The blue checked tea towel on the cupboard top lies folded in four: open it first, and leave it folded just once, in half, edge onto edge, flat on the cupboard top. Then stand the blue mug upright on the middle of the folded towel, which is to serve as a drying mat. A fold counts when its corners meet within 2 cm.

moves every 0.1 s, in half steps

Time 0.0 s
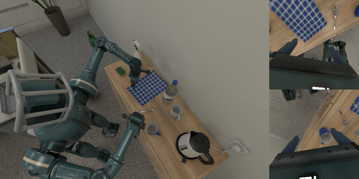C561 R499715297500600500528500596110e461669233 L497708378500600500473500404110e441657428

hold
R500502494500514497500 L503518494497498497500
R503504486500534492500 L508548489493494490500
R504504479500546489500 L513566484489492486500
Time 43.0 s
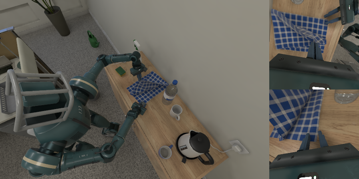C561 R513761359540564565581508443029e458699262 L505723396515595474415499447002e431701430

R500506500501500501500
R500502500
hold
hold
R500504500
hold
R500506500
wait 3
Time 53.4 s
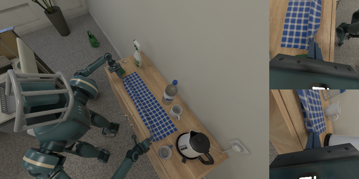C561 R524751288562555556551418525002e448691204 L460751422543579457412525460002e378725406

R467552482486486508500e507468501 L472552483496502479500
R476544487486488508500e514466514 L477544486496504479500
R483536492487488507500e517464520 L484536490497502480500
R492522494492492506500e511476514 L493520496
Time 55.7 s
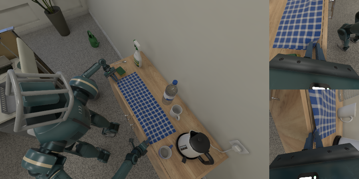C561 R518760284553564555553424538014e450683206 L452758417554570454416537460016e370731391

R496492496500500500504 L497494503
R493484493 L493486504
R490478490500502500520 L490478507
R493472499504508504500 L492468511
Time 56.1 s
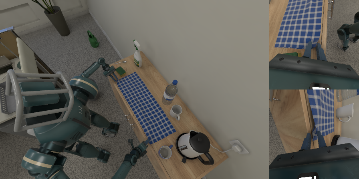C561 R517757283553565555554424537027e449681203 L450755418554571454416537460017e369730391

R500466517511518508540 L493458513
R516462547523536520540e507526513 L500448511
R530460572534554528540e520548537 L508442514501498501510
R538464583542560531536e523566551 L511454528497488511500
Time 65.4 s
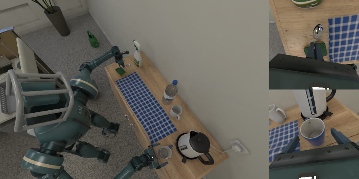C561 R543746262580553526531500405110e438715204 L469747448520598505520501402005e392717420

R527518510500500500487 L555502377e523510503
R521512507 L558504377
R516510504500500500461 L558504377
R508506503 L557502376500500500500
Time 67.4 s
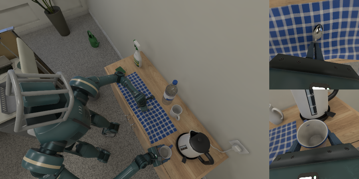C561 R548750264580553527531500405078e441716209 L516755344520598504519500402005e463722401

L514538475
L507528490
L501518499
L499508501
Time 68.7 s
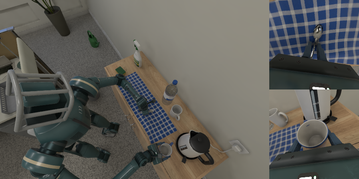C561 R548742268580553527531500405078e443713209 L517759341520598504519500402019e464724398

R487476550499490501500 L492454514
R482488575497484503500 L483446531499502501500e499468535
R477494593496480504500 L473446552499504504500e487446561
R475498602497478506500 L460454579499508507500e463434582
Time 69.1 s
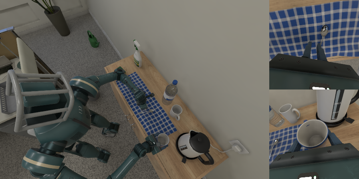C561 R544740286574557536543499410078e447711214 L513748350519598503517500401019e463716406

R473500603499478504500 L451462598500512508500e439424595
R473500595499478501500 L448470600499512510500
R475498588500480500500 L451474595499512510500
R476498578501482501500 L458476585500510508500
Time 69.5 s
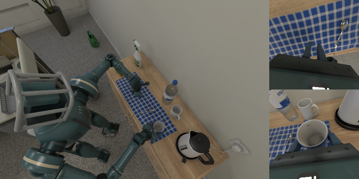C561 R538740307567558547557500418078e452710224 L502742372512599501507501400019e448696426

R476500566501484501500 L463478574500510506500
R479498558500486500500 L467478566500508506500e446336517
R477498559500486500500 L466476568500508506500e443374500
R470498578500482500500 L458472588499510507500e428386490
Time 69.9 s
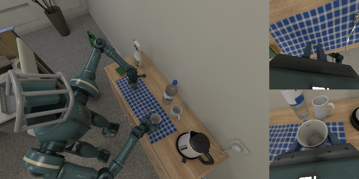C561 R533741321561558554566500425078e454710231 L494737387507600500499500400019e435662431

R462498595501478499500 L445470609501512510500
R458498599503476497500 L441468616501512510500
R456498598504476499500 L445470606500512508500
R456498598506476497500 L466480565500508506500
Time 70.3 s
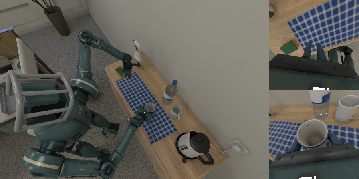C561 R524740343550556566579501439078e456709243 L483731410501600500491500400019e417643427

R455498596504478496500
R459504583504480496500
R465512566504484496500
R476520544 L499500499
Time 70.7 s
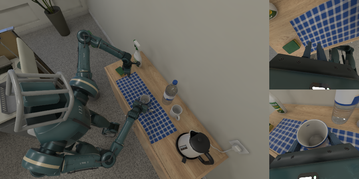C561 R516742360543553573587500450078e455710254 L482730411500600500490500400019e416642427

R484526527
R492526514
R494520506
R496514501
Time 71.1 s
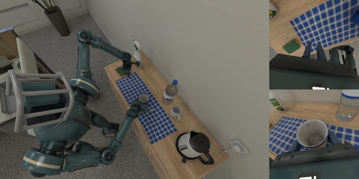C561 R514748363543553573587500450078e454713258 L482730411500600500490501400019e416642427

R500510500
R500506500
hold
hold
R501498499
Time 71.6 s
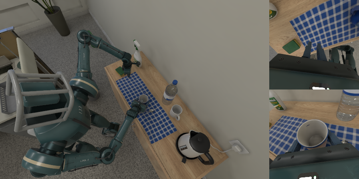C561 R514749363543553573587500450078e453714259 L482730411500600500490500400019e416642427

hold
hold
R500502500
R500506500
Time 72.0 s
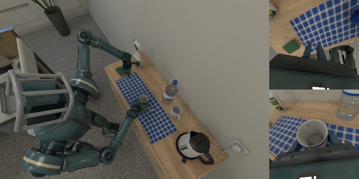C561 R514749363543553573587500450078e453714259 L482730411500600500490500400019e416642427

R499508499
R500498500
R500498500
hold
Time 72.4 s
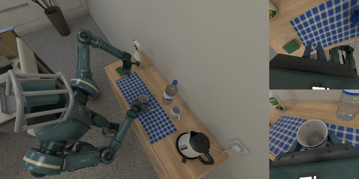C561 R514750363543553573587500450078e453714259 L482730411500600500490500400019e416642427

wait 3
R500500500500500500510
R500500500500498500505
hold
R499502499
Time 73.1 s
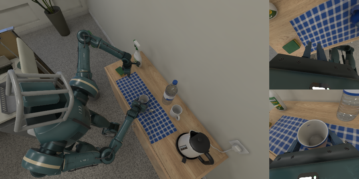C561 R514749363542553574587500451083e453713259 L482730411500600500490501400019e416642427

R499502499500502500518
R500500497
R497496494500500500517
R493488487
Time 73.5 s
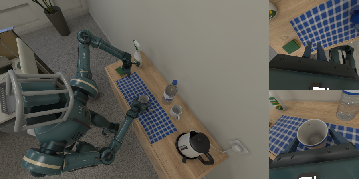C561 R514749363542553573587500450105e453714258 L482730411500600500490500400019e416642427

R489480477
R483472466
R477464460
R476460453
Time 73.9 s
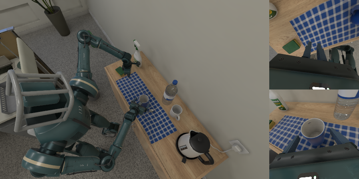C561 R510743356543553573587500450105e454714249 L482730411500600500490500400019e416642427

R479458448
R486460441
R491462432
R497462424
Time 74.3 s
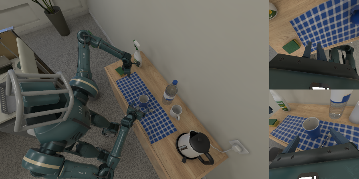C561 R507734342543553573587500450105e453713234 L482730411500600500490500400019e416642427

R503462418e494470424
R506462415
R507462417
R504474439
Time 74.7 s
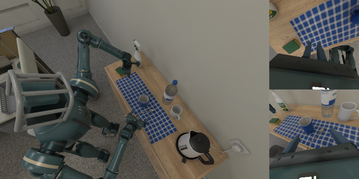C561 R507725324543553573587500450105e451706217 L482730411500600500490500400019e416642427

R501488473
R500498497
hold
hold
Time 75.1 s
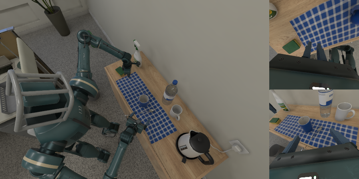C561 R507724321542553574587500450105e450705215 L482730411500600500490500400019e416642427

hold
hold
hold
hold
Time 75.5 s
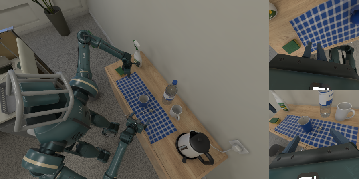C561 R507724321542553573587500450105e450705215 L482730411500600500490500400019e416642427

hold
hold
hold
hold
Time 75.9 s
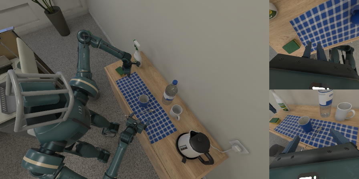C561 R507724321542553573587500450105e450705215 L482730411500600500490501400019e416642427

done
